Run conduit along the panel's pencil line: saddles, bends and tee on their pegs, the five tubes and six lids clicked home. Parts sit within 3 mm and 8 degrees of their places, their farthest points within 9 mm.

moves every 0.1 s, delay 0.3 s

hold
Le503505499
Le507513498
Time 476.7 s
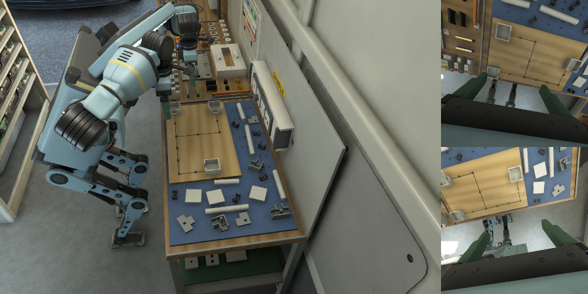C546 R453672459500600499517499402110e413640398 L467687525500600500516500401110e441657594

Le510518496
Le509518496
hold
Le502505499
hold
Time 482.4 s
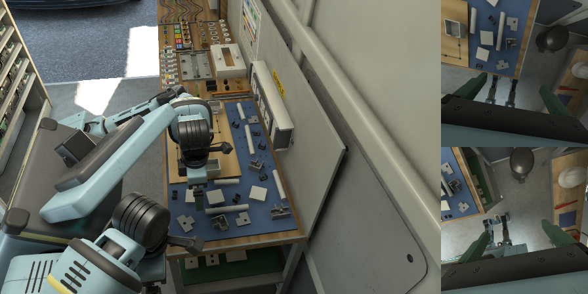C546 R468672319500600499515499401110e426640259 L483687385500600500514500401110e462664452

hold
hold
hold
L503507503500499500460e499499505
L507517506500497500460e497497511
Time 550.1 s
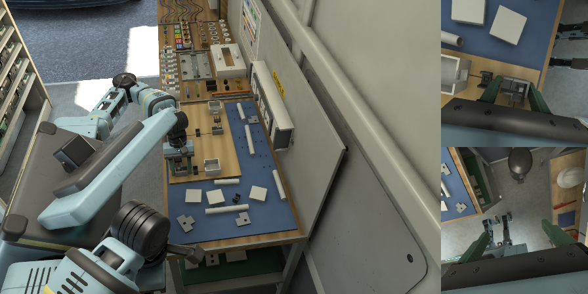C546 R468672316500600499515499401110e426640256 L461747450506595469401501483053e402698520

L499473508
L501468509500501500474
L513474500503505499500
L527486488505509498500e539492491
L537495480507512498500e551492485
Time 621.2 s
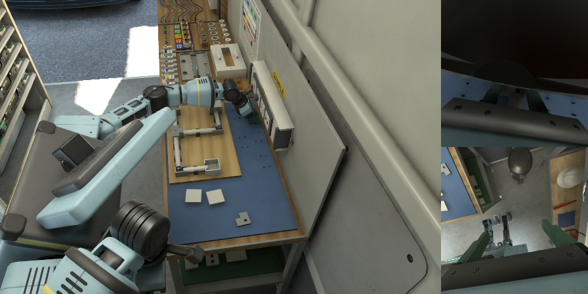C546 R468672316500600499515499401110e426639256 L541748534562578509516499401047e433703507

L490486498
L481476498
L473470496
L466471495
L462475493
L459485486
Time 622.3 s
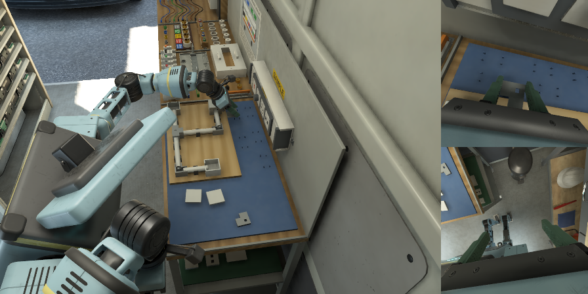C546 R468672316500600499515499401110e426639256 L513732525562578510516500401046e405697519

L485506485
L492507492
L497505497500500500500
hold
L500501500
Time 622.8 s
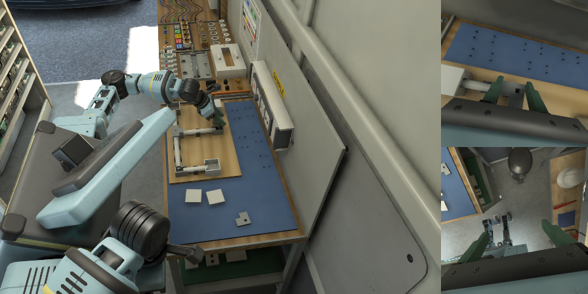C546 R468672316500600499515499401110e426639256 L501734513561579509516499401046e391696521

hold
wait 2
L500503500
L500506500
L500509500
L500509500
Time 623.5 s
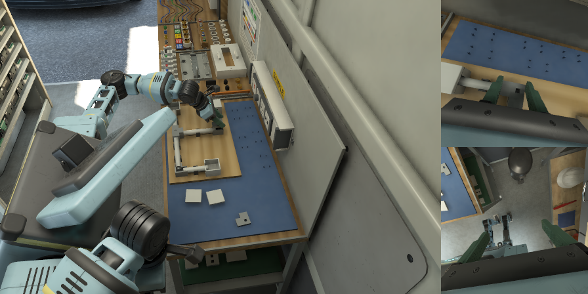C546 R468672316500600499515499401110e426639256 L500735513561578509516499401046e390696521

L500510500
L500511500
L500515500
L499520500
L499520500
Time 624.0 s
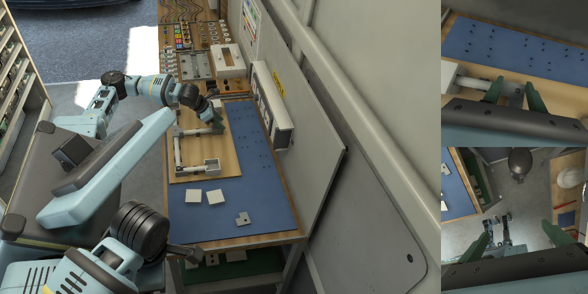C546 R468672316500600499515499401110e426639256 L500738513562578510516499401046e390697521

hold
hold
L500510500499500502500
L500503500500500501510
L500501500500500501506
hold
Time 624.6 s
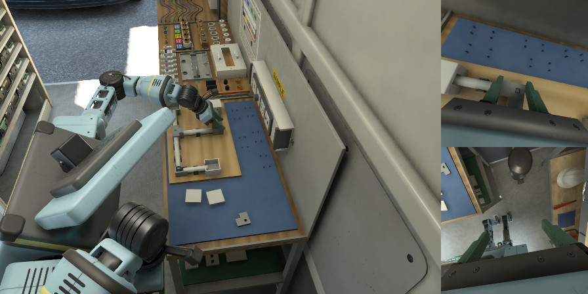C546 R468672315500600499515499401110e426639256 L500739513564576510516500401046e389697521

hold
L500497500
L498491500
L495486496500500500514
L494488481499499504500
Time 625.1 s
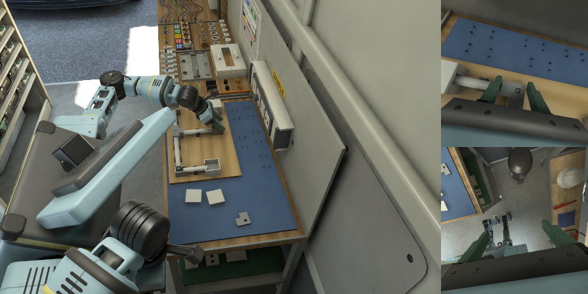C546 R468672316500600499515499401110e426639256 L500739513564576510516500401052e389697521

L496494465498499508500
L498500453497499510500
L498502447497498512500
L498501444497498513500e541495493
L497501444497498513500e543493490
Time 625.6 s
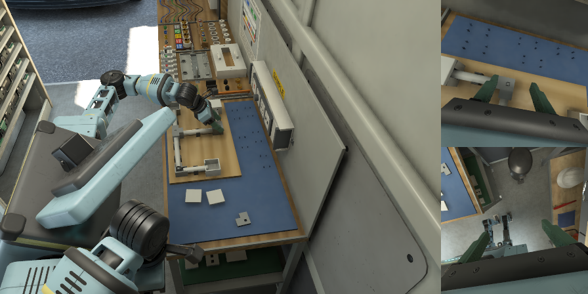C546 R468672316500600499515499401110e426639256 L498734504559580509517499401066e392696521

L497502444497498513500e546495486
L497502443497498513500e548496482
L497501445497498512500
L497501445497498512500
L497501444497498513500
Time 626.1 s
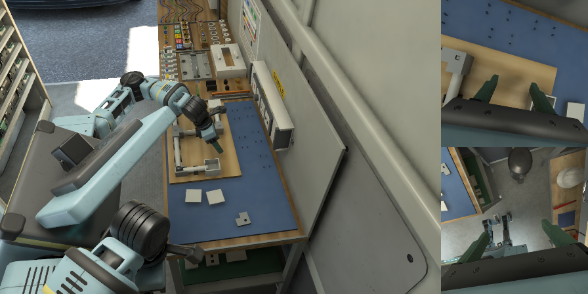C546 R468672316500600499515499401110e426639256 L497735474538592506521498402066e414694517

L497501445497498513500e543495468
L497500445498498512500e541494464
L497501448498498512500e537497463
L497507459498499509500
L498512473499499506500
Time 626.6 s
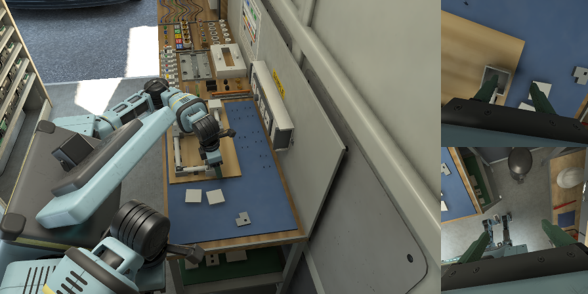C546 R468672316500600499515499401110e426639256 L495735443515599502525498403066e440692502

L499514487499499503500
L500513496499500501500
L500508500
hold
hold
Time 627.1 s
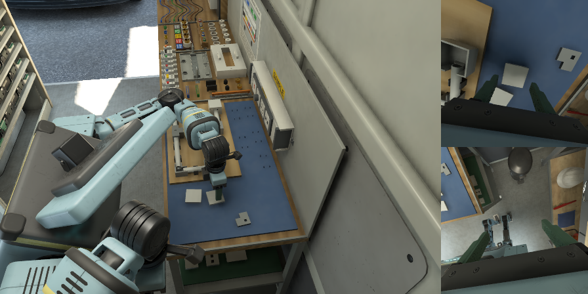C546 R468672316500600499515499401110e426639256 L494740424500600500528500404066e453694489

hold
hold
L500504500
L499509500
L499513500
L500515500
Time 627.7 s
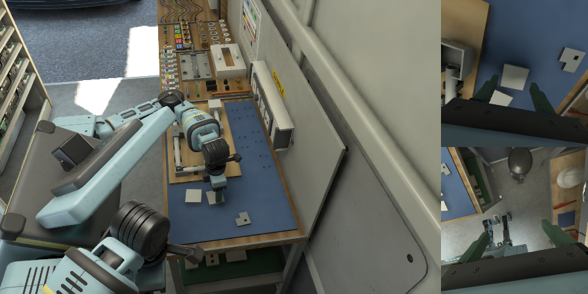C546 R468672316500600499515499401110e426639255 L495742424500600499528499404066e453695489

L500512500
L500507500
L500503500
hold
hold
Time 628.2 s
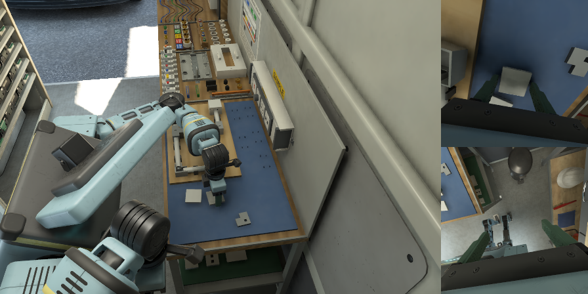C546 R468672316500600499515499401110e426639255 L494748424500600499528499404066e452698489

L500500500500500500480
hold
hold
hold
hold
hold
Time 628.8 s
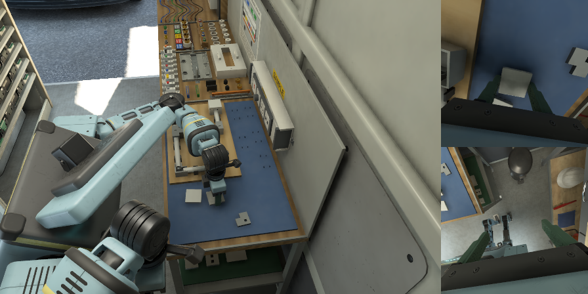C546 R468672316500600499515499401110e426639255 L494749424500600499528499404057e452699489

L500493500
L500484501
L500473507500501500500e497483504
L499468516500502500500
L497472529500503500500
L496480540500504500500
L495488545500505500500
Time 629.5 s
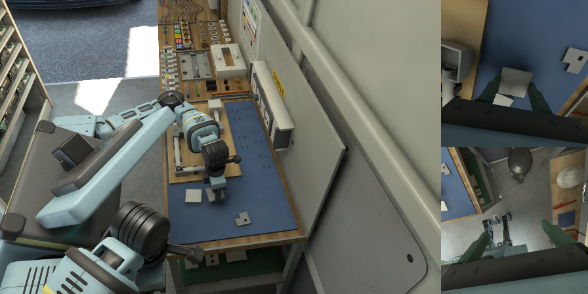C546 R468672316500600499515499401110e426639255 L494742425500600499527499404057e452695490

L495495544501505500500
L496499539501504500500
L497502531500503501500
L498505519500502501500
L499507510501501500500
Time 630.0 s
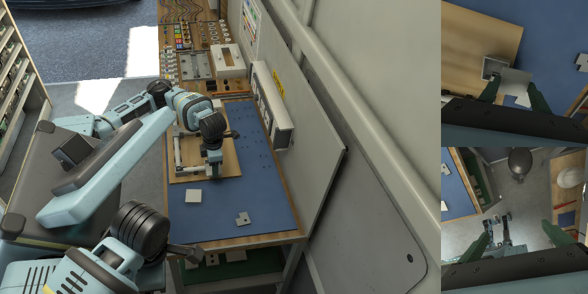C546 R468672316500600499515499401110e426639255 L492732446501600499519499402057e440692502

L500505503
hold
hold
hold
hold
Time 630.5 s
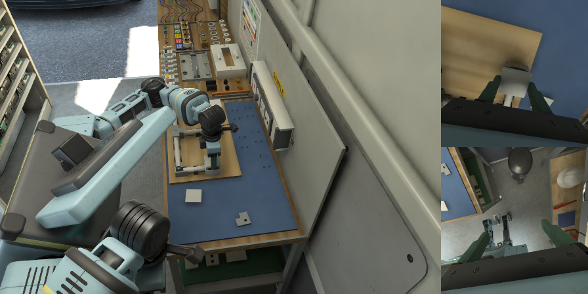C546 R468672316500600499515499401110e426639255 L491734456500600500516500401057e434693507

L499503500499500500500e497497502
L499505500e497498502
L500506500
L500508500
L500509500
L500510500
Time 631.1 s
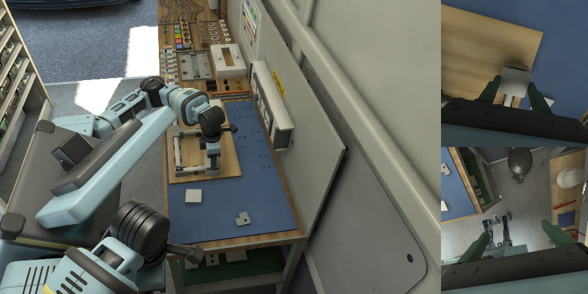C546 R468672316500600499515499401110e426639255 L491736456500600499516499401057e433693507

L500512500
L499516500
hold
L500516500
hold
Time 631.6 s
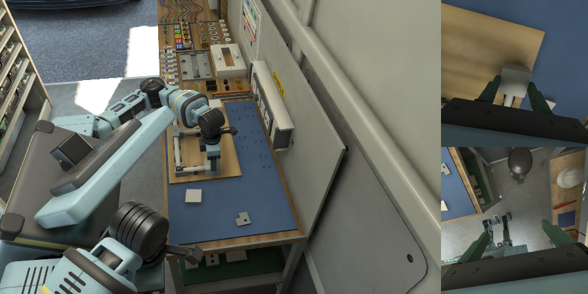C546 R468672316500600499515499401110e426639255 L490738456501600499516499401057e433694507

hold
L500508500
L500502500500500500510
L500501500500500500506
hold
L500499500
L500497500
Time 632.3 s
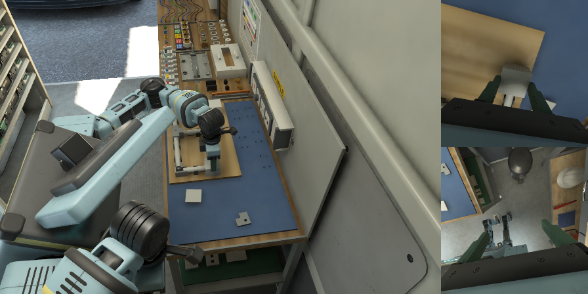C546 R468672316500600499515499401110e426639255 L491738456501600499516499401059e433694507

L501491499
L503485496500500500494
L509487483500499500500
L517494469500498500500
L523499458500497500500e534495470
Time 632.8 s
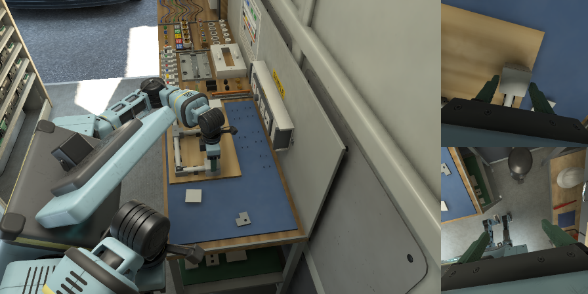C546 R468672316500600499515499401110e426639255 L491737455501600499516499401063e433694507

L526500453500497500500e536494464
L527500452500497500500e535497460
L527500452500497500500e533497456
L527500451500497500500e528497456
L526500452500497499500e525498454
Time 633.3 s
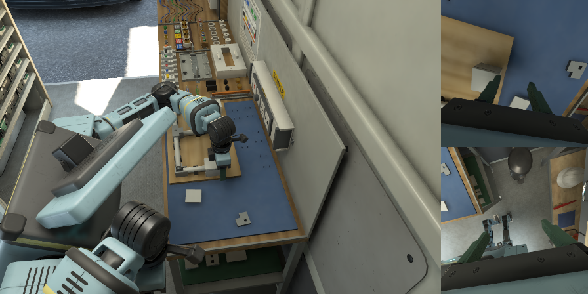C546 R468672316500600499515499401110e426639256 L501733438501600499520499402057e448691494

L526501452500497499500e522498451
L525503456e518499452
L517514470500499500500e511505466
L508524485500499500500
L503523495
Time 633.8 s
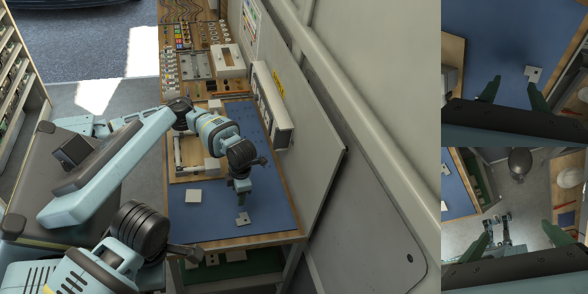C546 R468672316500600499515499401110e426639256 L516733411500600500526500403057e464690469

L501517499
L500508500
hold
hold
hold
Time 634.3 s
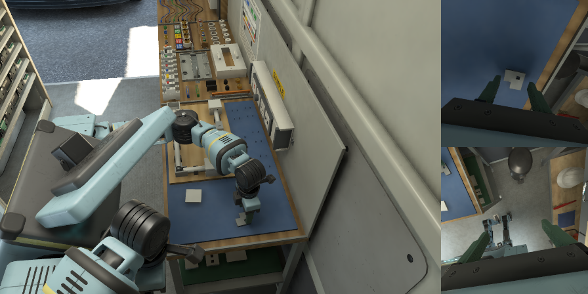C546 R468672316500600499515499401110e426639255 L521742403500600500527500404057e468694459

hold
L500504500
L500509501
L500513501
L500514500
L500512500
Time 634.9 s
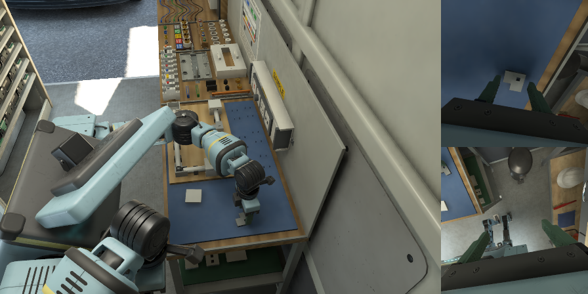C546 R468672316500600499515499401110e426639255 L520744403500600500527500404057e467695459

L500508500
hold
L500501500
L500500500500499500480
hold
